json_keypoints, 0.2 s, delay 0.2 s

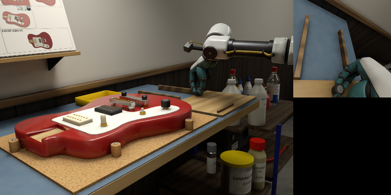R 495 -576 30, -1 0 -100, 58 -82 0, 17, tips 16 30 124, 24 62 125, 6 61 125, -10 41 58, -21 40 52. Base. Camera 377 440 258, 29 -93 -24, -96 -29 -4
{"arm": {"points": [495.2, -576.3, 150.5, 484.0, -561.4, 30.5, 505.2, -591.2, 30.4], "thumb": [15.6, 30.2, 123.8], "index": [24.0, 62.5, 125.3], "middle": [5.7, 61.0, 124.7], "ring": [-9.6, 40.9, 57.7], "little": [-21.3, 40.3, 52.5]}, "base": [0.0, 0.0, 0.000]}

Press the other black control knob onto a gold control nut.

{"arm": {"points": [495.9, -572.5, 191.4, 488.6, -564.0, 71.4, 502.3, -581.4, 71.4], "thumb": [18.0, 53.0, 115.2], "index": [21.8, 49.9, 121.1], "middle": [5.5, 50.6, 120.3], "ring": [-9.6, 41.8, 55.9], "little": [-21.1, 40.8, 52.0]}, "base": [-0.1, -0.1, 0.000]}
